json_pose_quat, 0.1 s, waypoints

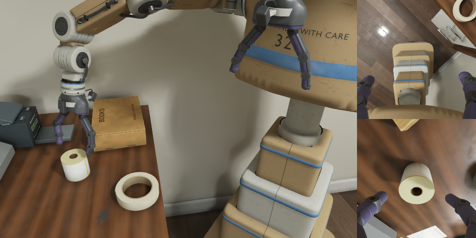R 483 -484 96, 25 4 -97, -18 98 0, 90, tips 0 -53 146, 0 53 147. L 279 -51 337, 0 0 -100, 0 -100 0, 126, tips 0 75 146, 0 -74 147. Camera 802 101 552, -69 -49 -53, -58 81 -1
{"right": {"position": [0.483, -0.484, 0.096], "rotation": [0.130, -0.088, 0.988, 0.011], "gripper": 0.090, "thumb": [0.000, -0.053, 0.146], "index": [0.000, 0.053, 0.147]}, "left": {"position": [0.279, -0.051, 0.337], "rotation": [0.001, -1.000, 0.000, 0.001], "gripper": 0.126, "thumb": [0.000, 0.075, 0.146], "index": [0.000, -0.074, 0.147]}}

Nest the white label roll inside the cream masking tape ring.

{"right": {"position": [0.490, -0.482, 0.062], "rotation": [0.131, -0.088, 0.987, 0.010], "gripper": 0.084, "thumb": [0.000, -0.047, 0.146], "index": [0.000, 0.048, 0.147]}}
